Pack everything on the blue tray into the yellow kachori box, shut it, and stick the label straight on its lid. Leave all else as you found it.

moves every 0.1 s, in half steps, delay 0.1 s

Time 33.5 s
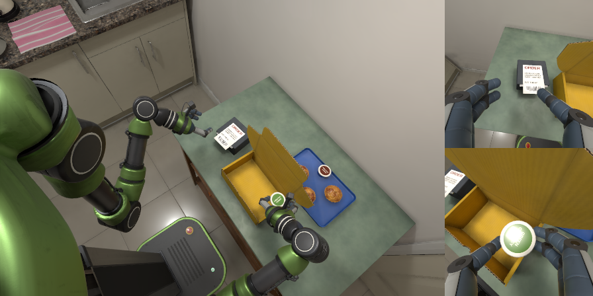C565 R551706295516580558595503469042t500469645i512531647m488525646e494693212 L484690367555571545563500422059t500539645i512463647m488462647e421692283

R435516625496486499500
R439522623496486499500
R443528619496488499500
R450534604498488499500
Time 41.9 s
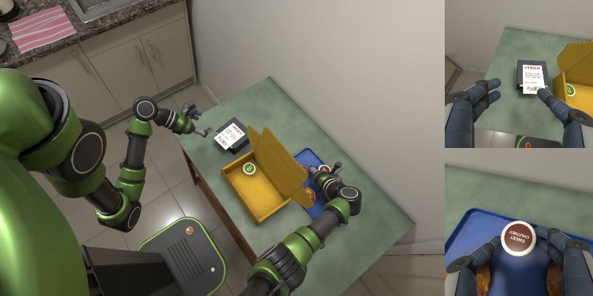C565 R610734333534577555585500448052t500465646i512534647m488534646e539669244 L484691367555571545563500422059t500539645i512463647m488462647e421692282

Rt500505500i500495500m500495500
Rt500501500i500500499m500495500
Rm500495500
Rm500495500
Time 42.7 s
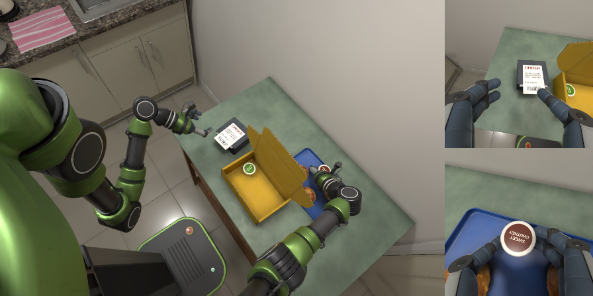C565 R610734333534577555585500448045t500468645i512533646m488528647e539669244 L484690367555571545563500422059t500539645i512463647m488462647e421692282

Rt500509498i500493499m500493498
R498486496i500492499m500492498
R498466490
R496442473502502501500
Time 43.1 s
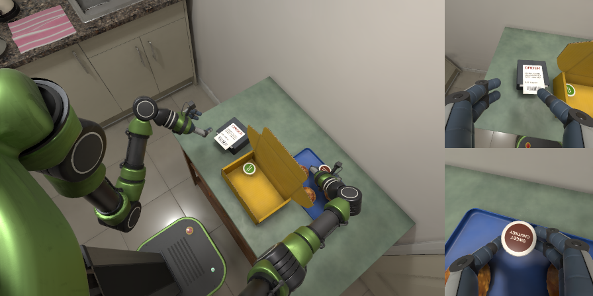C565 R610733333534577555585500448043t500470645i512533647m488527647e539669244 L484691367555571545563500422059t500539645i512463647m488462647e421692282

R494426447503506503500
R492426417506508505500
R491436390507510508500
R488452375507512508500
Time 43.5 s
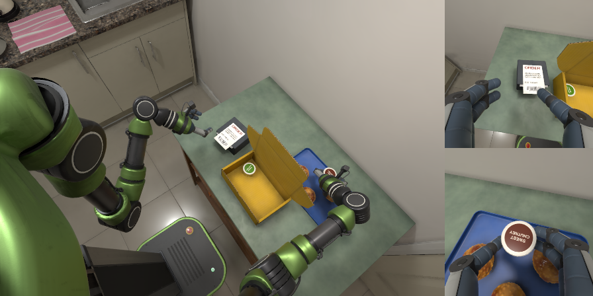C565 R610724326534576555584501446043t500470645i512533647m488527647e534676237 L484691367555571544563500422059t500539645i512463647m488462647e421692282

R488466365507512508500
R483476361507514508500
R478482362508516509500
R465482364507518508500
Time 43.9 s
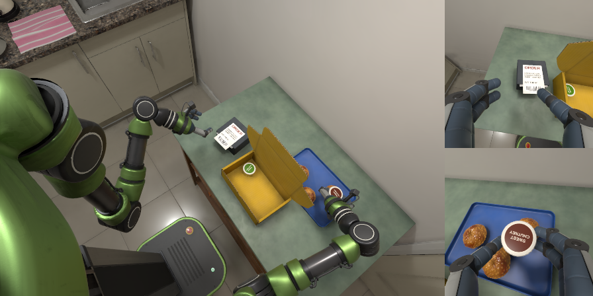C565 R608716301535576555579508439043t500470645i512533647m488527647e525684225 L484690366555571545563500422059t500539645i512463647m488462647e421692282

R452482369507520508500
R430480382503524505500
R411478400502528504500
R390476427500534503500
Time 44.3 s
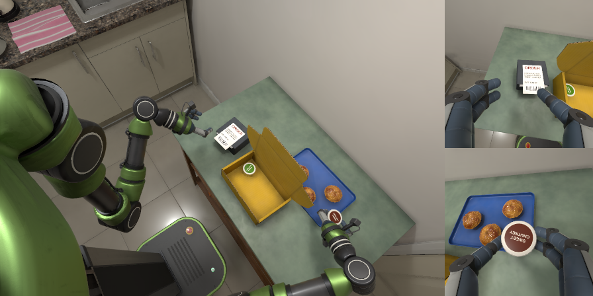C565 R599713280538575553571513430043t500470645i512533647m488527647e512690214 L484690366555571545563500422059t500539645i512463647m488462647e421692283

R374476453497536500500
R365476486494540501500
R364478516493544499500
R374480548491548498500
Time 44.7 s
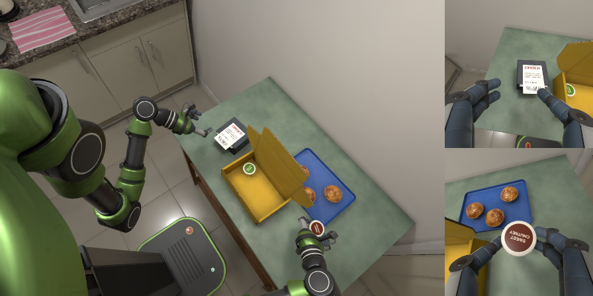C565 R579710273548577542554512417043t500470645i512533647m488527647e487693207 L484690366555571545563500422059t500539645i512463647m488462647e421692283

R390482576490552497500
R410484599491552495500
R428488619492550494500
R441498627492548494500
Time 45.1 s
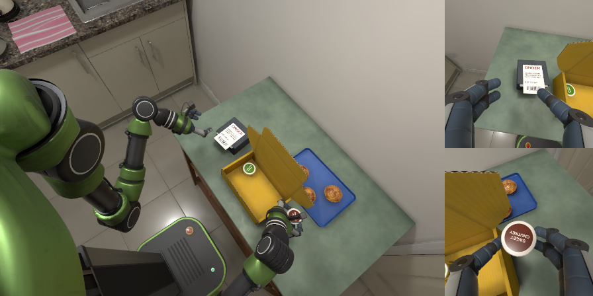C565 R562707285559578520527505404043t500470645i512533647m488527647e477692197 L484690366555571545563500422059t500539645i512463647m488462647e421692283

R448512628494544495500
R458526607495538496500
R467542576498528496500
R481542543500516497500
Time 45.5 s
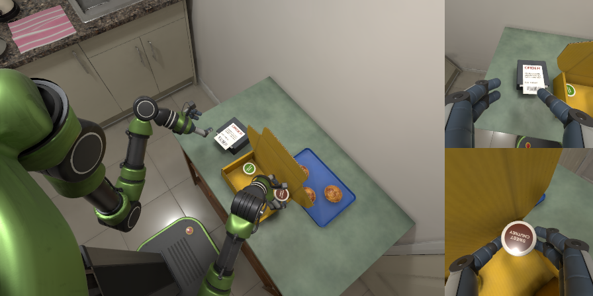C565 R554710305564577502502500400043t500470645i512533647m488527647e488693208 L484691367555571545563500422059t500539645i512463647m488462647e421692283

R489528517
R497512503500502500500
R498502499
hold
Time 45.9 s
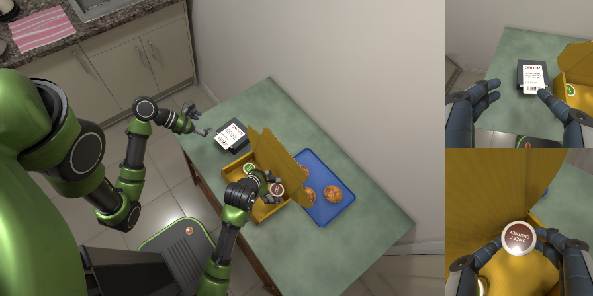C565 R552715308565576498497500400043t500470645i512533647m488527647e490693212 L484690367555571545563500422059t500539645i512463647m488462647e421692283

hold
R497520497
R497544497
R495564496
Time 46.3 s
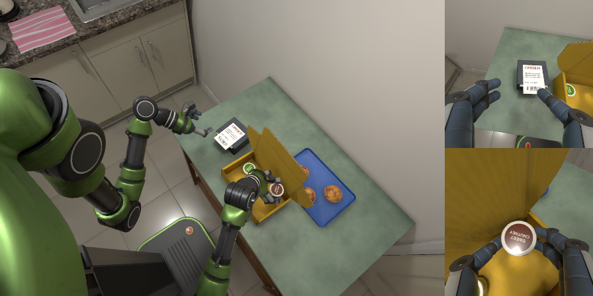C565 R552717309564576498497500400043t500470645i512533647m488527647e490693212 L484691367555571545563500422059t500539645i512463647m488462647e421692283

R497572497
R497570497
R497566497
R498552499
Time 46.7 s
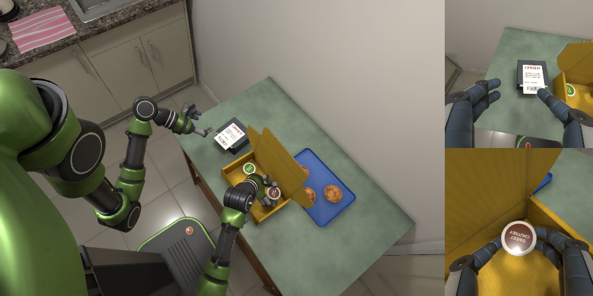C565 R552728309564576498497500400043t500470645i512533647m488527647e489693210 L484691367555571545563500422059t500539645i512463647m488462647e421692283

R498538499
hold
hold
hold
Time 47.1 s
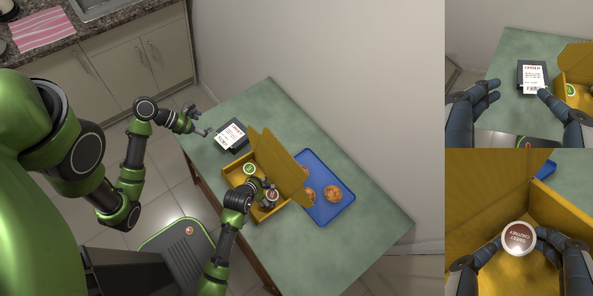C565 R552735309565576498497500400043t500470645i512533647m488527647e489693210 L484691367555571545563500422059t500539645i512463647m488462647e421692283

hold
R500502497t500504499i500496499m500496499
R500500497t500501500i500500501m500500501
Rt500499500i500502500m500502500
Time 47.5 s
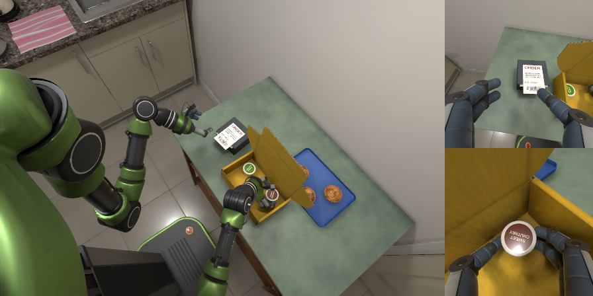C565 R552735309565576498497500400043t500469645i512532647m488527647e489693210 L484691367555571545563500422059t500539645i512463647m488462647e421692283

Rt500498500i500503500m500503500
Rt500496500i500504500m500504500
Rt500494500i500505500m500507500
Ri500502500
Ri500500499
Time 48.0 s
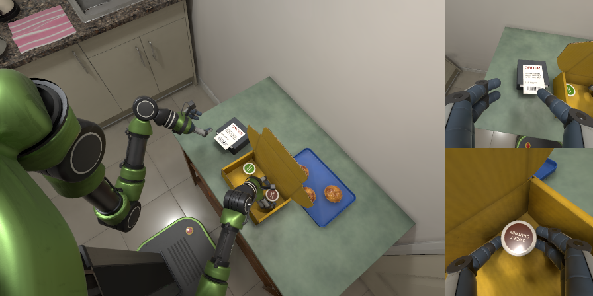C565 R552735309564576498497500400052t500466645i512537647m488532647e489693210 L484691367555571545563500422059t500539645i512463647m488462647e421692283

Ri500499500
Ri500499500
Rm500501500
hold
R497484497
R494458498502502501500
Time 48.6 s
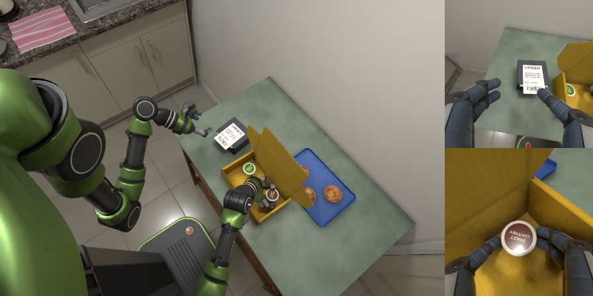C565 R552735309564576498497500400057t500463645i512537647m488536647e489693210 L484691367555571545563500422059t500539645i512463647m488462647e421692283

R481424495504506508500
R461398491506514515500
R453388472511518524500
R460398442516522534500
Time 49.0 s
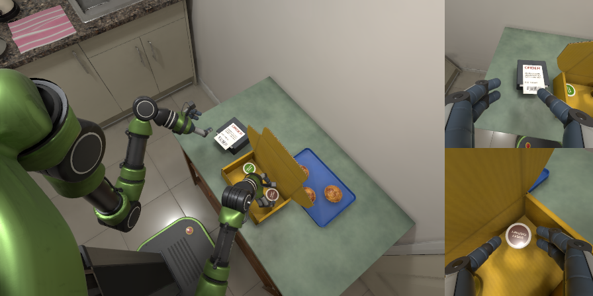C565 R548722308560580497493502400057t500463645i512537647m488536647e489693210 L484691367555571545563500422059t500539645i512463647m488462647e421692283

R489424409522518536500
R528452382522512533500
R562478368523504526500
R584492367522498520500
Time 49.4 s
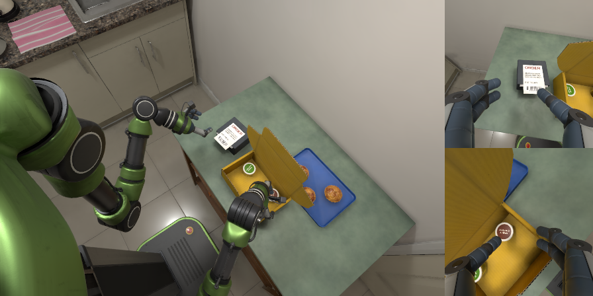C565 R547711293543590503483511402057t500463645i512537647m488536647e486693203 L484691367555571544563500422059t500539645i512463647m488462647e421692283

R594502373522496518500
R604504381520494516500
R616510401517494517500
R630514428513492518500
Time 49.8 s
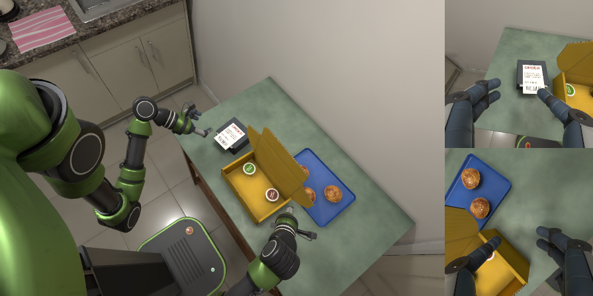C565 R563711273533593515484521404057t500463645i512537647m488536647e477692198 L484690366555571545563500422059t500539645i512463647m488462647e421692283

R638516472505492519500
R635518524497492520500
R623518571489494520500
R608516602485496519500
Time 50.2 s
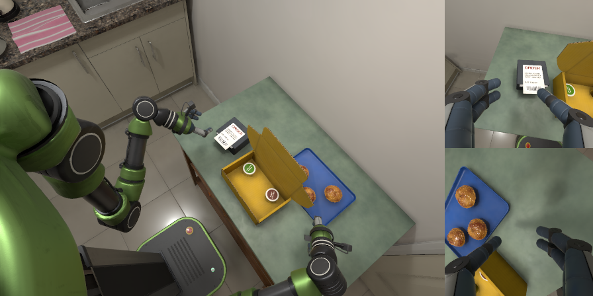C565 R585715270521596519486522404057t500463645i512537647m488536647e492693209 L484690367555571545563500422059t500539645i512463647m488462647e421692283

R596514620482496516500
R591514627482496516500
R587514629482496516500
R585516627483496515500
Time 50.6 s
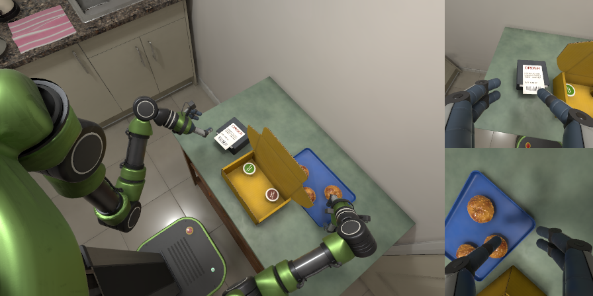C565 R602718289509599510486511402057t500463645i512537647m488536647e518687223 L484690367555571545563500422059t500539645i512463647m488462647e421692283

R578514617484496513500
R568512601486496512500
R549508573489498507500
R526502541
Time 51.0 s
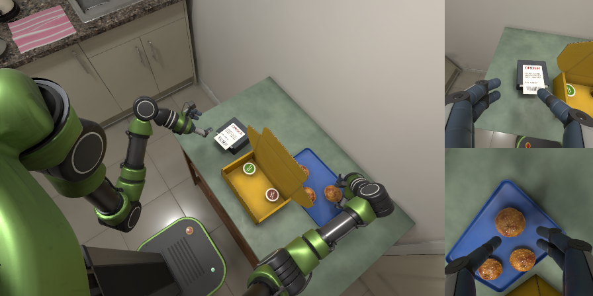C565 R615721308501600500488500401057t500463645i512536647m488536647e539671240 L484691367555571545563500422059t500539645i512463647m488462647e421692282

hold
hold
hold
hold
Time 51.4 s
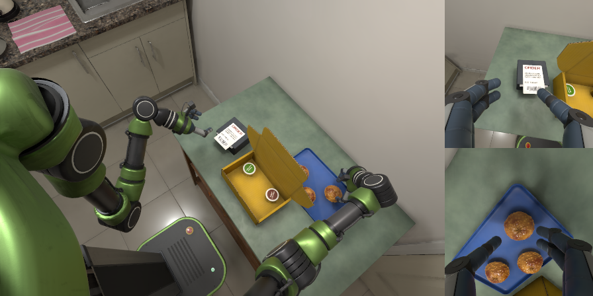C565 R617721311500600498488498401057t500463645i512536647m488536647e544664245 L484690367555571545563500422059t500539645i512463647m488462647e421692282

R498512499t500496500i500504500m500504500
R498526499t500490500i500510500m500510500
R497538497
R495548496
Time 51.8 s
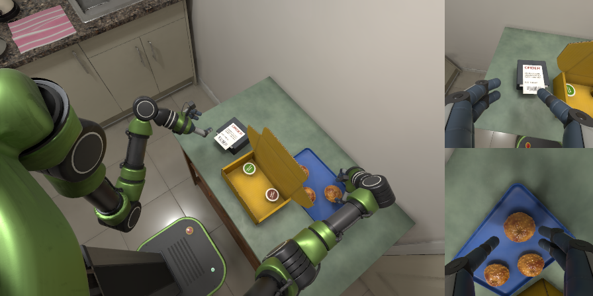C565 R617724311500600498488498401068t500457645i512542647m488542647e544664245 L484691367555571545563500422059t500539645i512463647m488462647e421692282

R497556495
R497564495
R498556496
R498542499
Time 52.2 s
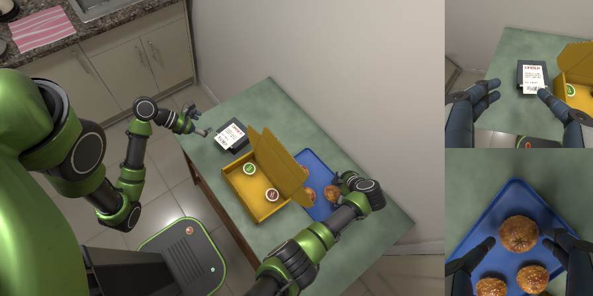C565 R617733311500600498488498401076t500453645i512546647m488546647e544664245 L484690367555571545563500422059t500539645i512463647m488462647e421692282

R498524499
hold
hold
hold
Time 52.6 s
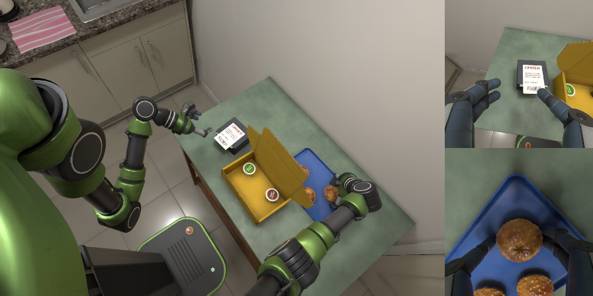C565 R617737311501600499488499401076t500453645i512546647m488546647e545663246 L484690366555571545563500422059t500539645i512463647m488462647e421692282

hold
R497500497
R497494497t500499501m500501500
R497492497
hold
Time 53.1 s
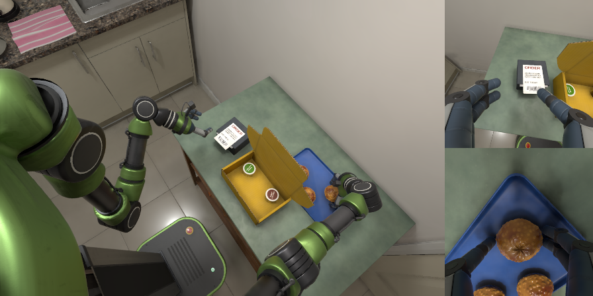C565 R617737311500600499488499401076t500453645i512546647m488546647e545663246 L484691367555571545563500422059t500539645i512463647m488462647e421692283

hold
hold
hold
Rt500500499
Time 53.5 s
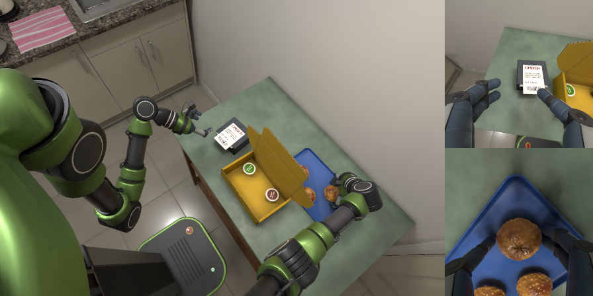C565 R617736311500600499488499401077t500452646i512546647m488547647e545663246 L484690367555571545563500422059t500539645i512463647m488462647e421692282

Rt500504499i500495500m500495500
hold
Rt500505500i500495500m500495500
Rt500505500i500495500m500495500
Rt500505500i500495500m500495500
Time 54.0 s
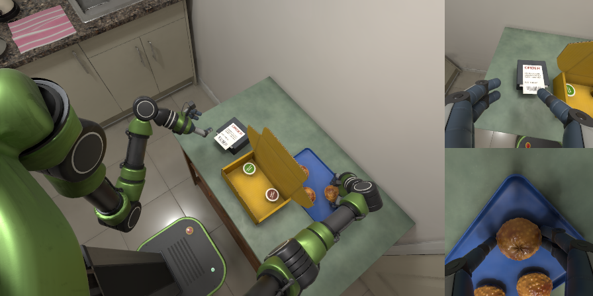C565 R617736311500600499488499401067t500457645i512541647m488541647e545663246 L484690367555571545563500422059t500539645i512463647m488462647e421692282

Rt500505500i500495500m500495500
Rt500501500i500499500m500499500
Rt500504500i500497500m500498500
Rt500505500m500497500
Ri500496500
Rt500505500m500496500
hold
hold
Ri500496499
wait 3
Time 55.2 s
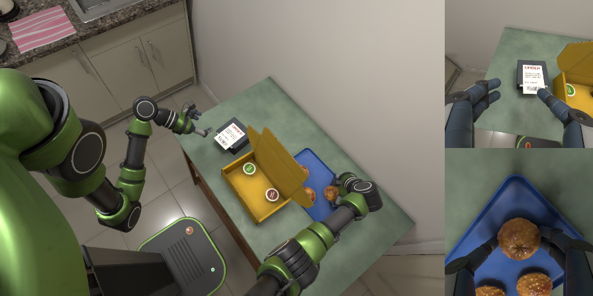C565 R617736311500600499488499401061t500461646i512538647m488538647e545663246 L484690367555571545563500422059t500539645i512463647m488462647e421692282

R497496497i500498500
R495486496
R493474492502500501500t500503499
R488462483
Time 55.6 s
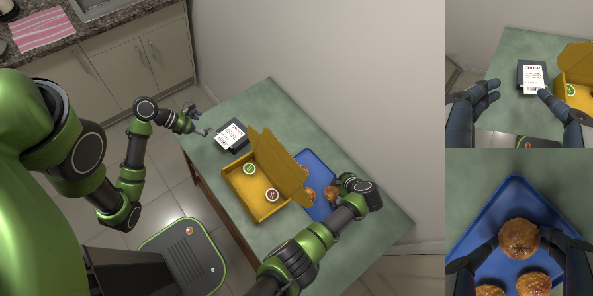C565 R617735311500600499488499401060t500461646i512538646m488538647e544664246 L484691367555571545563500422059t500539645i512463647m488462647e421692282

R481454469503500503500t500503500i500496500m500497500
R464450446504500501500
R451450424507502501500
R436454405509502502500i500497500
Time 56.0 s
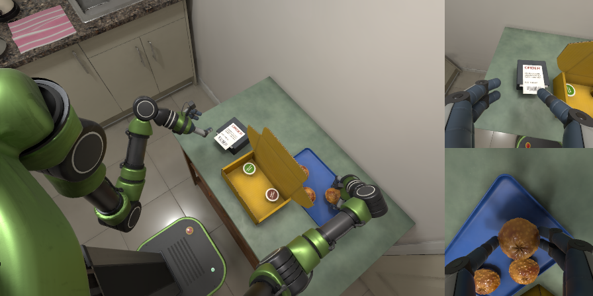C565 R613728305500600501488501401059t500461646i512537647m488537647e540670241 L484691367555571545563500422059t500539645i512463647m488462647e421692282

R427460393510502503500
R421464388510502503500
R418468388509502502500
R413468391510502500500
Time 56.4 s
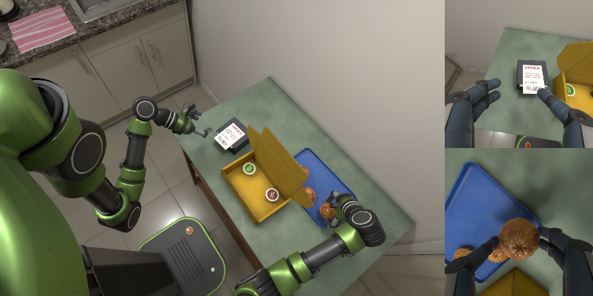C565 R602721288499600507487507401059t500461646i512537647m488537647e527682228 L484690366555571545563500422059t500539645i512463647m488462647e421692282

R408466398508502499500
R400462404509502495500
R391460418508502491500
R382460449506504487500
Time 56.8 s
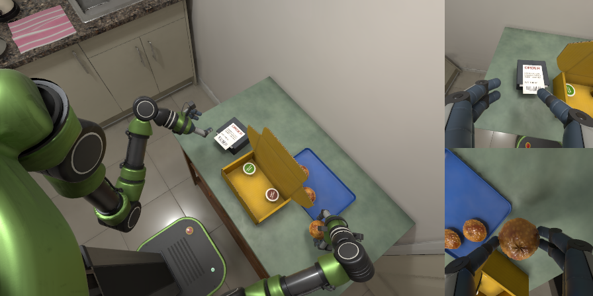C565 R586715271502599513486513402059t500461646i512537647m488537647e510690216 L484690367555571545563500422059t500539645i512463647m488462647e421692283

R378462486503504484500
R383470534498504480500
R396480573492502481500t500504499m500497499
R411488601489502481500
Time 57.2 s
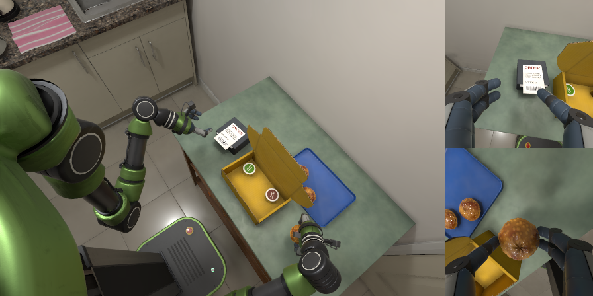C565 R567710270512598514485515402058t500462646i512537647m488537647e491693208 L484690366555571545563500422059t500539645i512463647m488462647e421692283

R424494616488502483500
R432498623488500486500
R437502626487500487500
R440506629487500487500
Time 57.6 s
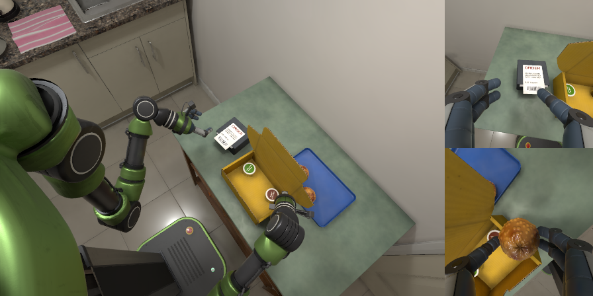C565 R555709289522597506485509401057t500462645i512537647m488537646e489693208 L484691367555571545563500422059t500539645i512463647m488462647e421692283

R441508627487500487500
R444512621487500487500
R448518612489500488500
R457528591490500490500
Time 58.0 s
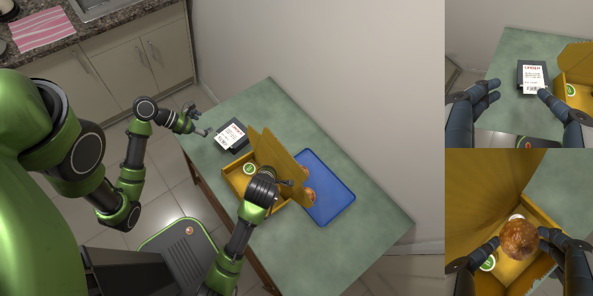C565 R546711310529596497486502401057t500462645i512537647m488536646e494692220 L484691367555571545563500422059t500539645i512463647m488462647e421692283

R469534567493500492500
R481526536
R490514515
hold
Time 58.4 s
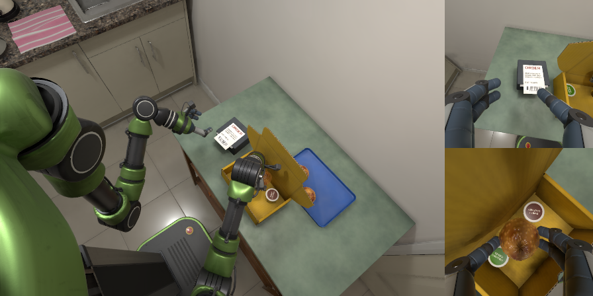C565 R541716321533594493485498401057t500463645i512537647m488536646e495690229 L484691367555571545563500422059t500539645i512463647m488462647e421692283

hold
R500498497
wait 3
R500498497
hold
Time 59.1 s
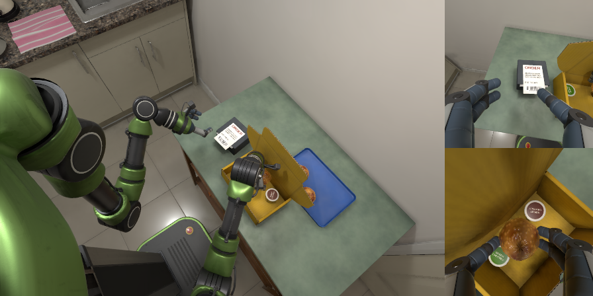C565 R541716321533594494485498401057t500463645i512537647m488536646e495690229 L484691367555571545563500422059t500539645i512463647m488462647e421692283

hold
R500520497
R500542497
R500564497
R500570497
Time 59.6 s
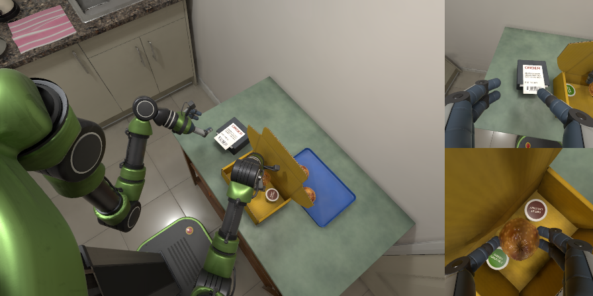C565 R541720321533594493485498401057t500463645i512537647m488536646e495690229 L484691367555571545563500422059t500539645i512463647m488462647e421692283

R500570497
R498564496501500498500
R498550496
R498536496
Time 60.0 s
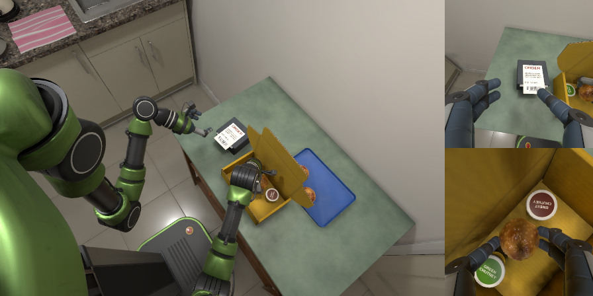C565 R541732321533594493485498401057t500463645i512537647m488536646e494691226 L484691367555571545563500422059t500539645i512463647m488462647e421692283

R498520499
hold
hold
hold
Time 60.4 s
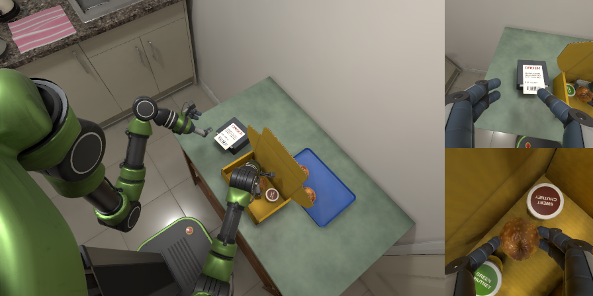C565 R541735321533594494485499401057t500463645i512537647m488536646e494691225 L484691367555571545563500422059t500539645i512463647m488462647e421692283

Rt500502500m500498500
Rt500501500i500499500m500499500
Rt500499500i500501500m500501500
Rt500498500i500502500m500502500
Rt500496500i500504500m500504500
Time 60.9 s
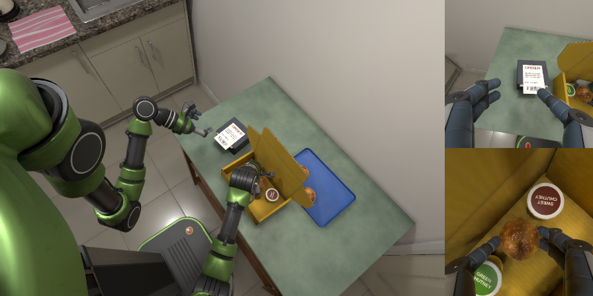C565 R541735321533594494485499401059t500462645i512538647m488537646e494691225 L484691367555571545563500422059t500539645i512463647m488462647e421692283

Rt500495500i500505500m500505500
Rm500505500
hold
hold
hold
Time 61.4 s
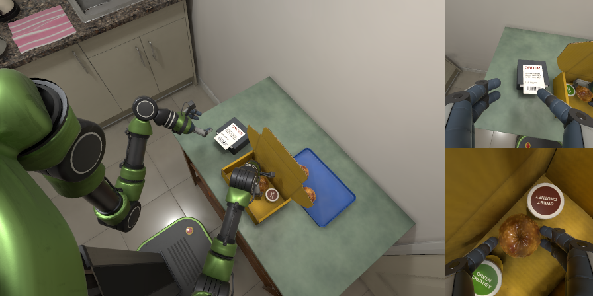C565 R541735321533594494485499401069t500457645i512542647m488543646e494691225 L484691367555571545563500422059t500539645i512463647m488462647e421692283

hold
R500498497
R500494497
R501472493
R503444484502498501500
R507416462503494503500
R513400436503488505500
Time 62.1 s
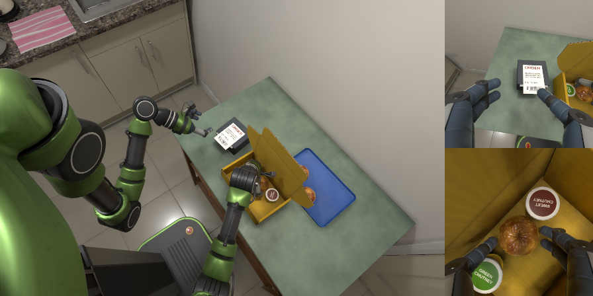C565 R541732321533594494486499401069t500457645i512542647m488543646e494691225 L484691367555571545563500422059t500539645i512463647m488462647e421692283

R521402407507484508500
R527410386508480509500
R533422370510476510500
R539434365510474510500
